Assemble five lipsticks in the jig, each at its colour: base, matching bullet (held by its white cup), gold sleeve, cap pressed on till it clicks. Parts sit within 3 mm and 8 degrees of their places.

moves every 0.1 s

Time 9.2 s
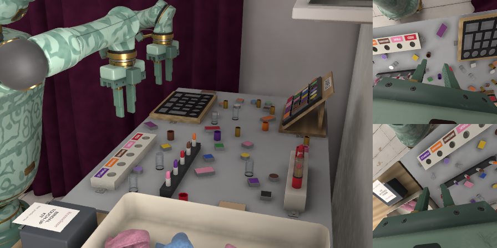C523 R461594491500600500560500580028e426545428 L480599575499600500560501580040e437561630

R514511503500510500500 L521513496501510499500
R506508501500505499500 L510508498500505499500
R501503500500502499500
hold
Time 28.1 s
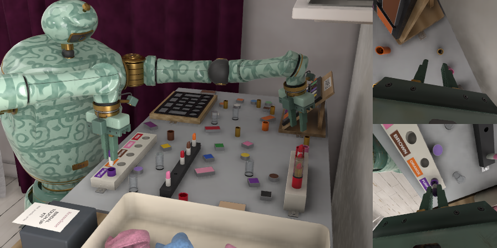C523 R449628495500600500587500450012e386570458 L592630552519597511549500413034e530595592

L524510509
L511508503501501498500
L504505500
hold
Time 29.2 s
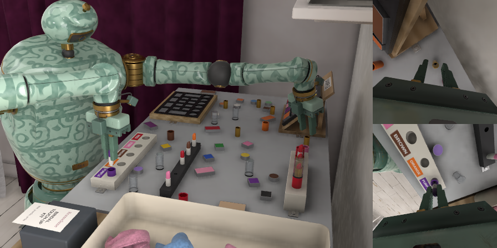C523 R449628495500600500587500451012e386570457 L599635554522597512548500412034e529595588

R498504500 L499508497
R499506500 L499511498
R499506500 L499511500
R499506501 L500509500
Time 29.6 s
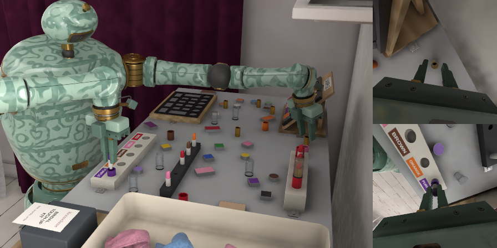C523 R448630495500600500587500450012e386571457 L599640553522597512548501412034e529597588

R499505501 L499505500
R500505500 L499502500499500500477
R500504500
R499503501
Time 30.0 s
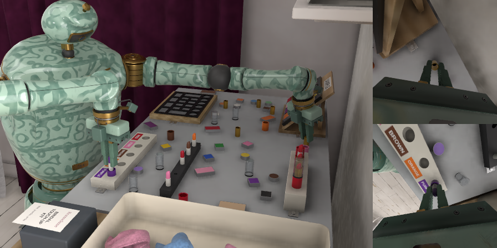C523 R449633495500600500587500451012e387572457 L599641553522597511548500412016e529598589

R499502501
hold
hold
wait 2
R499503500
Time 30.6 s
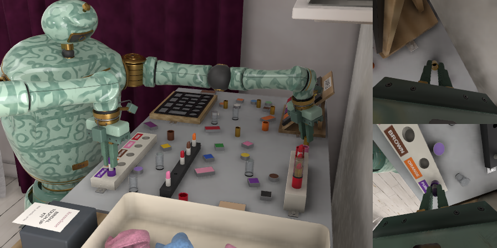C523 R448633495500600500587500451012e387573457 L599641553521597511548500412016e529598589

R499506500 L499497500
R499507500 L499492500
R499506500 L500488501
R499505500 L500485501
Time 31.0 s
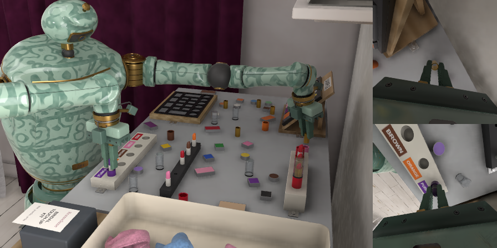C523 R448634495500600500587500450012e387574456 L599638553521597511548500412016e529597588

L500486500
R499503500 L500488500
R499501500500500500511 L499492500
R499500500
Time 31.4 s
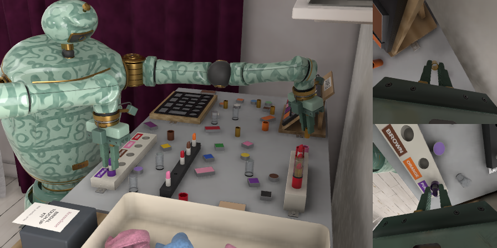C523 R448635495500600500587500450023e387574456 L599634553522597511548500412016e529595587

hold
R500498501 L500498501
hold
hold
hold
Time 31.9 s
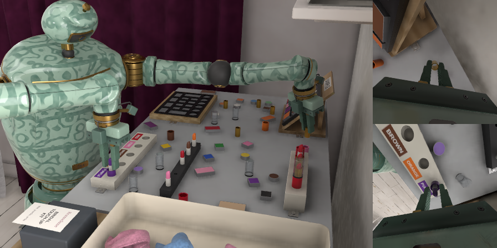C523 R448634495500600500587500450023e387574456 L599633553522597511548500412016e529595587

R499496500 L494495498500501500500
R499492500 L485490494
R499486501 L471488488500502500500
R499482501500500500517 L458490483500504501500
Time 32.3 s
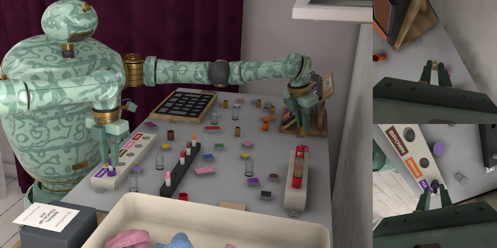C523 R448631495500600500587500450023e386572457 L592630550523597511546499411016e530596592

R500481499 L450493481500504501500
R501482497 L449495480500504501500
R505486488 L447496479500505502500
R510490477 L447495480500505502500
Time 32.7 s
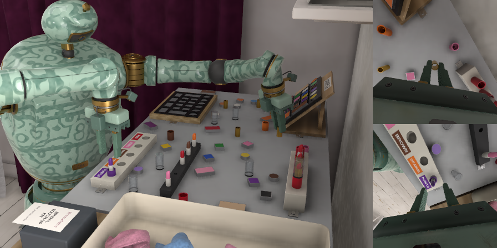C523 R450624492500600500587500451040e385567458 L570627541524597510539499408016e530596599

R512495471 L448495480500505501500
R513498469 L448495479500505501500
R514500468 L447495479500505501500
R514501468 L448495480500505501500
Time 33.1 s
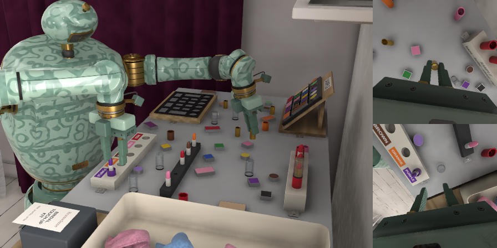C523 R456622479500600501587500451040e386567458 L548625532524597508532500405016e530591597

R514501468 L448495480500505501500
R514501469 L448494479500505501500
R514502469 L447494479500505501500
R513504469 L448495479500505501500e492479473
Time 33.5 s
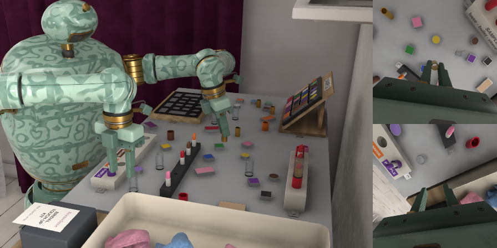C523 R462623465500600501587500451040e389568459 L525623523525597506525500403016e529585588

R512505473 L447495479500506501500e490479471
R510506479 L448494480500506501500
R507507487 L448494480499505501500
R503507493 L448495479499505500500
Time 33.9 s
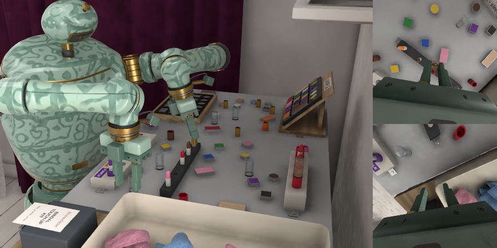C523 R467626455500600501587500451040e394571461 L502621514524597504517500401016e523576574

L448495479500505500500
L448495480500505501500
L448494480499505500500
L448494480499505500500e470492463
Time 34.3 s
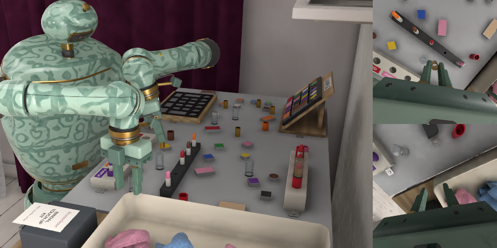C523 R467627454500600500587500451040e394572460 L480619505525597502509500400016e513570558

L448495480500505501500
L449496479500505501500
L450498480499504500500
L454501483499504500500
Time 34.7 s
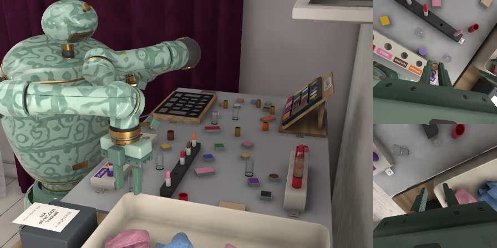C523 R467627454500600500587500451040e394572460 L457617496525597501502501400016e497567543

L471506489
L486509494
L495507498
hold
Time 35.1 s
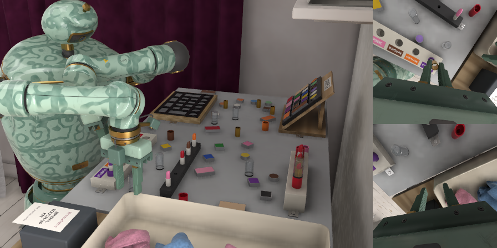C523 R467627454500600500587500451040e394572460 L449620493525597500500500400016e491568538

hold
hold
hold
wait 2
L500496502500503500500
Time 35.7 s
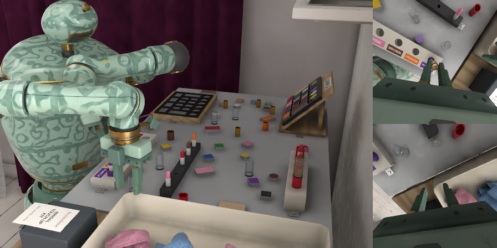C523 R467627454500600500587500451040e394572460 L449620493525597500499500400016e491568538

L499494504500505500500
L499498505500504500500
L499502504e502505499
hold
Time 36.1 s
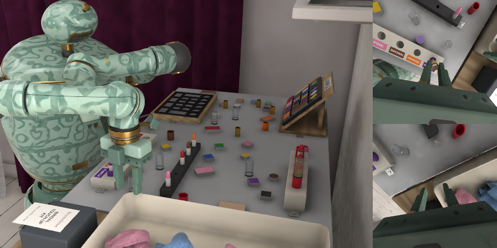C523 R467627454500600500587500451040e394572460 L449620494524597499495500400016e492569539

hold
hold
hold
L500500501
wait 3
L499501502
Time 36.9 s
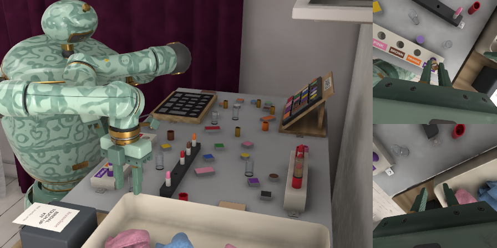C523 R467627454500600500587500451040e394572460 L449620495524597499495500400016e492569539

L499503503
L499507502
L499510501
L499512500
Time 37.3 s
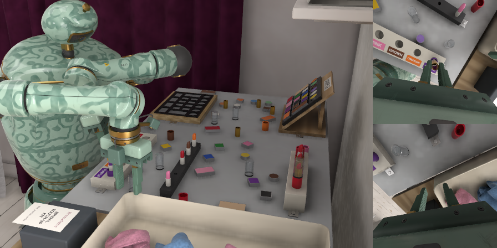C523 R467627454500600500587500451040e394572460 L448624495524597499495500400016e492571538

L500512501
L500510501
L499507501
L499504500
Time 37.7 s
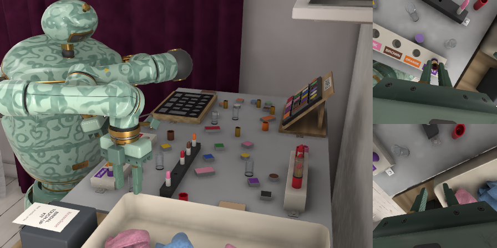C523 R467627454500600500587500451040e394572460 L448627495525597498495500400016e493574538

hold
hold
L500499501
hold
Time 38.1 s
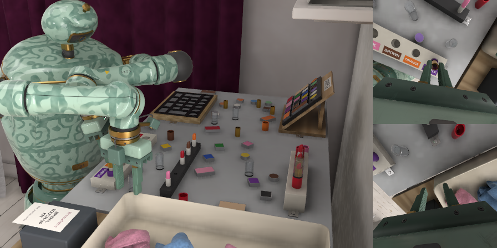C523 R467627454500600500587500451040e394572460 L448628495524597499495500400016e493575538

hold
L500506500
L499512500
L499513501
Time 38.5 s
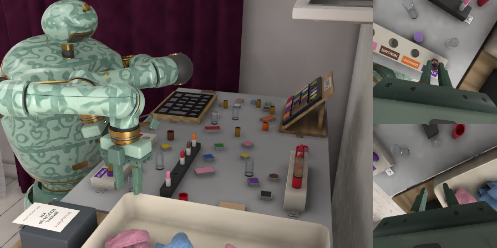C523 R467627454500600500587500451040e394572460 L448631495524597499495500400016e493577537

L499512501
L500509501
hold
L500503501
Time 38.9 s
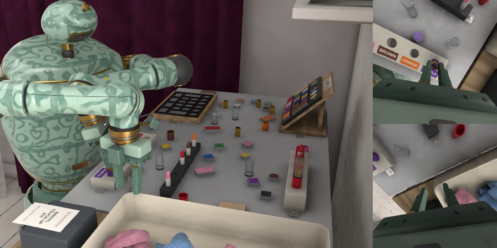C523 R467627454500600500587500451040e394572460 L448632495525597499495500400016e493578537

L500501501500500501511
L500500501
hold
hold
hold
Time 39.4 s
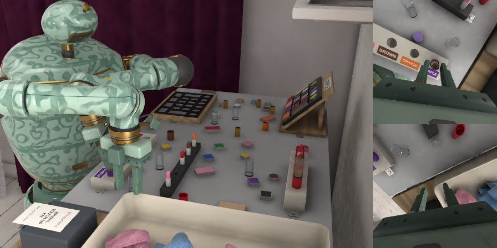C523 R467627454500600500587500451040e394572460 L448632495524597499495500400027e494578537

hold
L500495500
L501492501
hold
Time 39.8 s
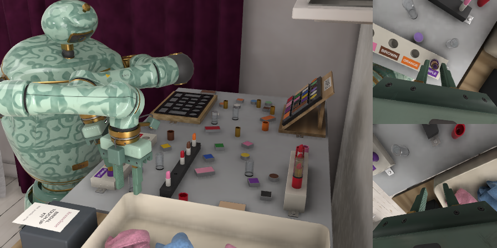C523 R467627454500600500587500451040e394572460 L449630495524597498495500400027e494576537

hold
L500500500500500500483
hold
hold
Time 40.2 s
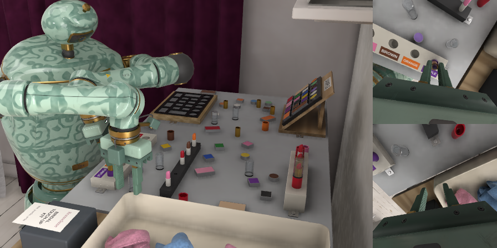C523 R467627454500600500587500451040e394572460 L449630495524597498495500400016e494576538

hold
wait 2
L499498501500500497500
L499497501500500494500
L498497500500500493500
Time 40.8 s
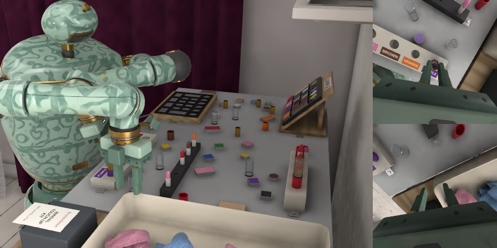C523 R467627454500600500587500451040e394572460 L448630495530596499495500400016e492574537

L499497500499500493500e490495496
hold
hold
L500500500500500499500
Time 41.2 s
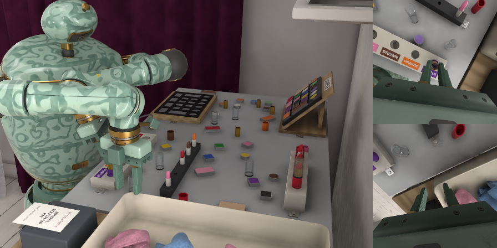C523 R467627454500600500587500451040e394572461 L448630495534594498495500400016e489573536

hold
hold
L500499501
hold
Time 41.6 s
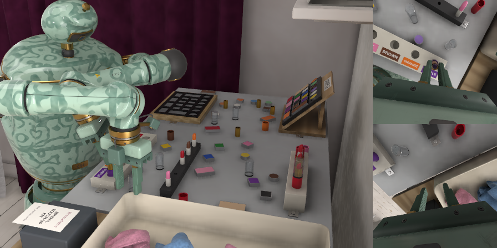C523 R467627454500600500587500451040e394572460 L448630495535594498495500400016e489573536

hold
L499499500
L499500500
L499503500
L499507500
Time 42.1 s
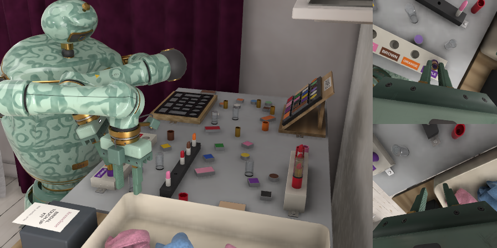C523 R467627454500600500587500451040e394572460 L448630495535594498495500400016e489573535

L499510500
L499514501
L500514501501500501500
L500513501501500502504
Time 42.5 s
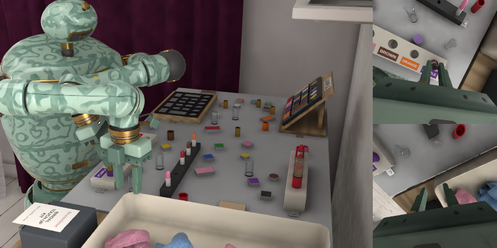C523 R467627455500600500587500451040e394572461 L448631495536593497494499400017e488574535

L500509501
L500505501501500501510
hold
L500498501
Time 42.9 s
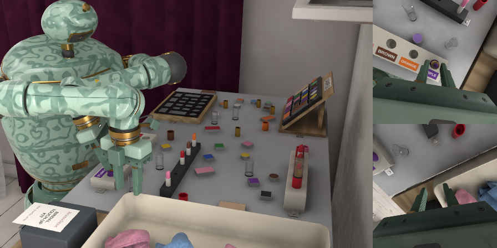C523 R467627454500600500587500451040e394572460 L448633495535594498494500400027e489575535

hold
hold
hold
hold
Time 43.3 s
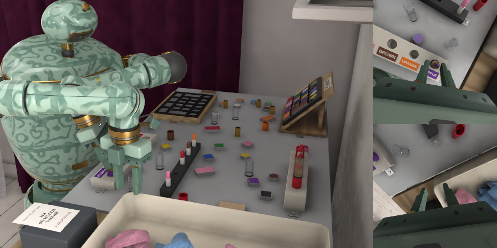C523 R467627454500600500587500451040e394572460 L448632495535594498494500400027e489575535

hold
L499492500
L500483500
L503476502
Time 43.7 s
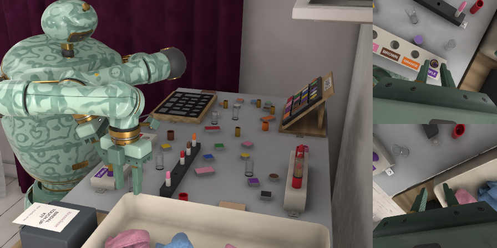C523 R467627454500600500587500451040e394572460 L448628495535594498494500400027e488572536

L509473504500500501512
L526480509
L543490513e535501524
L552497516501500501500e540509528
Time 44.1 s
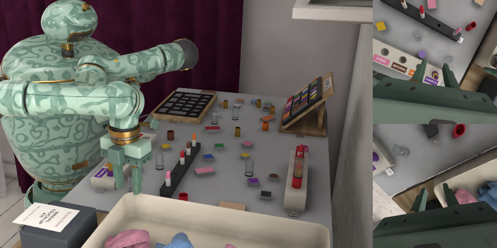C523 R467627454500600500587500451040e394572460 L462621499534594497494499400039e497568543

L553502516e540513531
L552504516501500501500e537515533
L552504516e534517535
R500496503 L552504517500499501500e530518536
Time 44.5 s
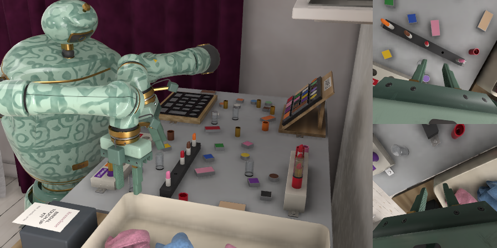C523 R467627454501600500587500451040e394572460 L486622506532595498494500400039e514574558

R501494507 L552504517e526519536
R503493515 L552504516501500500500e522519535
R505494524 L552504516501500501500e519520535
R507497531 L552504516
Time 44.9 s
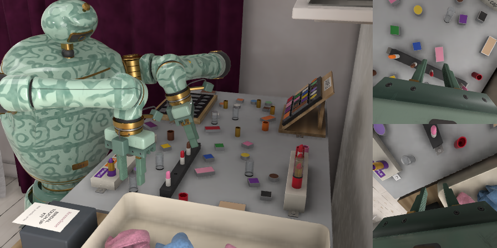C523 R469625462500600500587500451040e395570462 L509624513530595498495500400039e525583574

R508499536 L553504516500500501500
R508500537 L552504516
R508500537 L552504516500500500500
R508501537 L551503516500500500500
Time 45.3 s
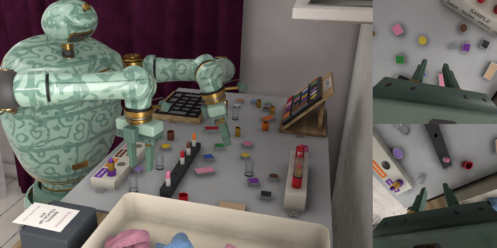C523 R472625476500600500587500451040e400569465 L529626519528596498494500400039e529591588

R508502536 L551503516500500501500e503518517
R508501537 L552504516
R508501537 L552505515500500500500
R508501537 L551503515500500500500
